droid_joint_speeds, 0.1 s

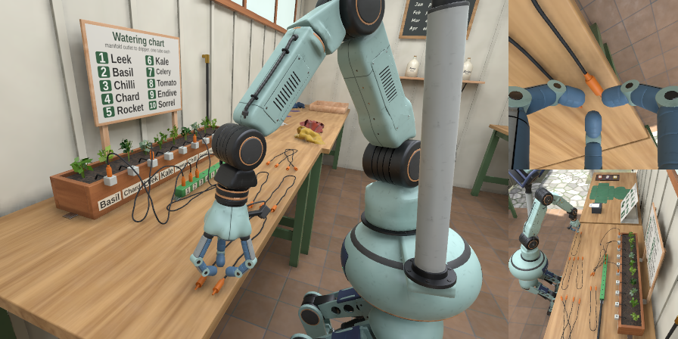R joints -51 19 115 -11 31 -61, 264 372 38, 5 14 -99, -51 86 9, 20, tips 0 -18 132, 16 9 132, -15 9 132. Torso joints 186. Base. Camera 60 762 418, 33 -88 -35, -93 -37 6

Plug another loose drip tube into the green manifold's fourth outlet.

[0.06, 0.20, 0.03, -0.05, -0.23, 0.01, 0.80, 0.000, 0.000, 0.000, 0.000, 0.000, 0.000, 0.000, 0.000, 0.000, 0.000, 0.000, 0.000, 0.00]
